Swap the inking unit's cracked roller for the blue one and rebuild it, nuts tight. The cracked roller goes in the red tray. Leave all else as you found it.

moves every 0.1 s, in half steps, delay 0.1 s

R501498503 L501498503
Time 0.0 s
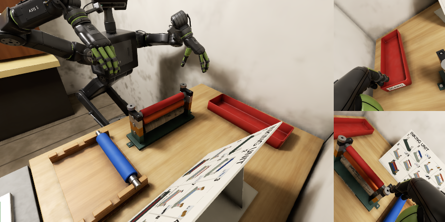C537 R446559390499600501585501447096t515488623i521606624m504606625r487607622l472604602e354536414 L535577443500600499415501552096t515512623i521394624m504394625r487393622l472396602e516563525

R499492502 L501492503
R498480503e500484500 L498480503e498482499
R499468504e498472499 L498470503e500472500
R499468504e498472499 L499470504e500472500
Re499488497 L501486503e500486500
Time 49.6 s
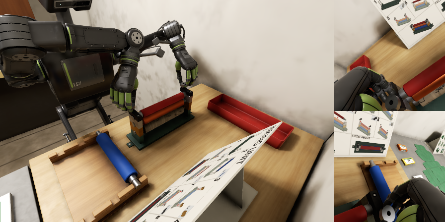C537 R470586369499600500502500400019t515532623i521568625m504565624r488563622l472565609e404528350 L520584413499600500421499561019t513467623i522432625m503434624r488437622l472435610e507546501

R496494497502388499500t506542476i500471488m501488496e428520423 L500498496501386497500t506473488i498521493m501508497
R498494496502386499500t504536482i499474491m501490497l500498500 L500498496501386497500t505480492i499517495m501505498e494426398
R498494496501386497500t504529487i498479493m500492497 L501498497502386499500t505487496i499513497m500503499e488434395
R499494498501390497500t503522492i498483495m500494498 L502498499502388499500t505491498i499510498m500502500
R499494498500394500500t502514496i499487497m500496499 L501498497502392499500t504494499i499508498m500501500e488472408
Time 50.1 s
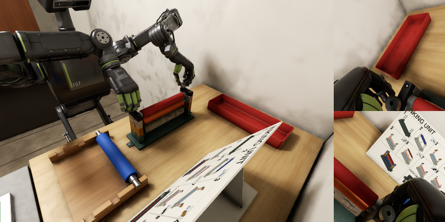C537 R470586368499600500582501442019t515532623i521568626m504565624r488561622l472563609e389534334 L521584412500600499404499472020t514469623i522432626m504435625r488439622l472438610e506531481

R499494498500402500500t501507498i499492498m500498499 L499498498502400499500t503496499i499505499e484478422
R497494499502430499500t500503499i500497499m500499500 L499498498502430499500t501498500i500502500
R498494501502464499500t500501499i500501500m500501500r500501500l500501500 L498498496500464500500t500500499i500499500m500499500r500499500l500499500
R498494501500500500500t499499499i500503500m500503500r500503500l500503500 L497498499498498501500t500502500i500497500m500498500r500497500l500497500
R496496502500528500500t499497500i500505500m500505500r500506500l500505500 L497498504499526503500t500504500i500495500m500496500r500494500l500494500e498494517
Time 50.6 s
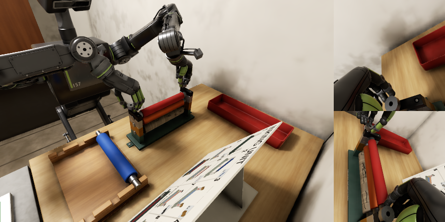C537 R470586368499600500599501510024t515529624i521569626m503566625r488562622l472563609e381546326 L521584412500600500447500415024t514471624i521431626m503433625r488439622l472437610e504527465

R497498504500560500500t500493500m500506500r500509500l500509500 L496498505501560502500t500504500m500497499
R497500504500586500500t500494501i500499500m500503501 L497498504500586500500t500504500i500499500r500495500l500495500
R499500503500602500500t500497501 L497498504498604501500t501503500i500502499r500494500l500494500
R501500502500610500500 L498496505498610501500m501500501r500496500e510534600
R501500502500614500500m501500500 L497498504500612500500t501501501
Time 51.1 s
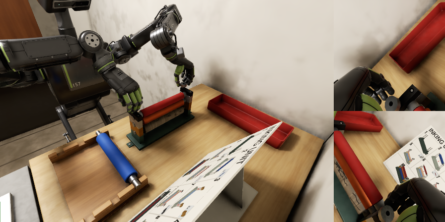C537 R470586368499600500589501454034t515522624i521571626m503571625r488571622l472572609e387536332 L521584412500600500409500460032t514476624i521428626m503429624r488431622l472429610e505529477

R499500503500614500500 L496498502501612502500
R498500501498614501500e575474582 L496498502501612502500e503578597
R499500498498610501500 L498498501498610501500
R497498499500606500500 L496498502498606501500
R497500499500602500500 L496498502500602500500
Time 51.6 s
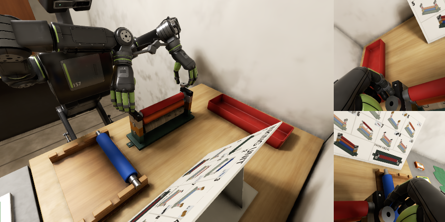C537 R470586368500600500505500400033t515523624i521571626m504571625r488571622l472573609e405528351 L521584413500600500418500558033t515477625i521429625m504430626r488429622l472427610e506546503

R497500499500588500500t500505500i500494500m500495500r500495500l500495500 L496496502500586500500t500494500i500504500m500505500r500505500l501505500e496532525
R497500499500556500500e529508532 L499496503498556501500
Rt500505500m500495500r500495500 Li500504501m500504500r500505500l500505500
R496498502500488500500t501509498i499494498m500499499r500495500l500496500 L496498500500490500500t501491498i499504499m500502499r500504500l500504500
R496498502500460500500t502521493i499488496m500497498e487502480 L495498498502460499500t502477491i499512496m500506497
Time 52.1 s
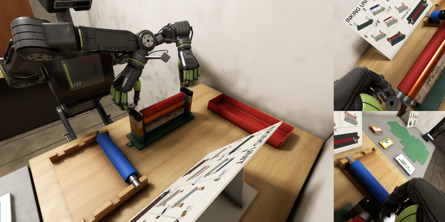C537 R471586368500600499445499417025t515527625i522567626m504566626r488566622l472568609e415531361 L521583413500600499468501595025t515472625i521431626m504433626r488434622l473431610e506554509

R496496500500430500500 L495498498502430499500t504469487i499516494m500509496
R496496500500408500500t501520493i499486496m500495498 L496498497502408499500t504472488
R495496498500396500500t501524491i499483495m500494498e439476451 L498496496499396498500t505468486i499519494m500510496
R495494498502390499500t502527489i499481493m500493497 L498496496501390497500t504469486e510438426
R495494498500388500500t502528488m500492497e429514425 L500496496502386499500t504471487i499518494
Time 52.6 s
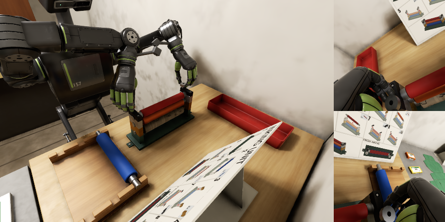C537 R470586368499600500507500400021t516530624i521567626m504566625r488562622l472565609e405528351 L521584413499600500417500556020t515468623i521432625m504434625r488437622l473434610e506546502

R496494497500386500500t501528489i499479493m501490497r500497500l501497500 L500498496502386499500t503475489i500516495m501508497e497430399
R496494497500386500500t500524491i499481494m501491498 L501496497501386497500t503478491i500514496m501506498e488434395
R496492497502386499500t499522492i499482495m501492498 L502496499501386497500t503480493i500512497
R497492499502392499500t499517494i499486496m500495498l500499500 L502496499502390499500e489468406
R497492499501398497500t498511497i499490498m500496499 L502498499502398499500t503482494i499510497m500505498e487476418
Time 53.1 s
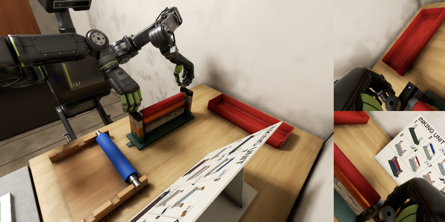C537 R470586368498600500594502465021t516531624i522567626m504566625r488560622l473562609e384540329 L521584412500600499415499448021t514469623i522433625m504434625r488437622l473434610e505528472

R497492499501424497500t499505499i500495499m500498500 L499498498502424499500t502491498i499505499m500502499
R497492499501456497500t501500500i500501500m501500500r500501500l500501500 L499498498502456499500t501500500i500499500m500499500e491492464
R497494499500480500500t501498500i500502500m500502500r500503500l500503500 L499498498500480500500t501503500i500498500m500498500r500497500l500497500
Rt500497499i500504499m500504499r500505500l500505500 Lt501504500i500496500m500497500r500495500l500495500
Rt499494499i500504499m500505499r500511500l500510500 Li500497500
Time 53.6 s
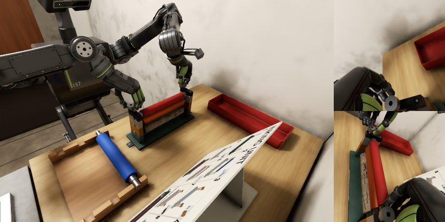C537 R470585368499600499599501513026t516528624i522570626m504568626r488562622l473564609e381547325 L521584412500600500449500414026t514472624i521430625m504431625r488435622l473433610e503526464

Rt499495501m500502500 Li500499500
Rt499497501i499500500 Lt500503500i500502500r500496500l500496500
R498498501500512500500 L496498502500512500500t501503500i500502500
R498498501500528500500 L497496506500528500500t501503501i500501500
R497498504500554500500i500499500 L497496506498554501500
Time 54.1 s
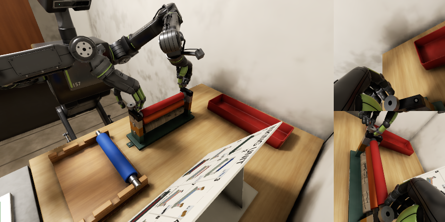C537 R470585368499600500600501507034t515523624i521572625m504571626r488572622l473573609e381545326 L521584411500600500444500417031t514476624i521430625m504430625r488429622l472426610e503526466

R497500504500582500500 L498496505499582503500
R500498504499600498500 L497496504500600500500e507516578
R500498504499610498500 L497498504500608500500
R501498502500614500500 L497498504500612500500
R500500500500614500500 L499498503501612502500e508564605
